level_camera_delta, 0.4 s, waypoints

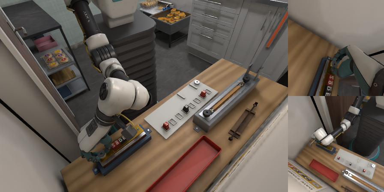R -171 474 207, 1 100 0, -86 1 -51, 19, tips 15 30 124, 24 65 126, 6 64 125, -10 41 57, -21 41 52. Base. Camera 551, -6 73 68, 100 8 0

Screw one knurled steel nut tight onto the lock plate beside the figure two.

R499500500500530501486t502512497i498492498m500495498r501500501l501500500 B500500500
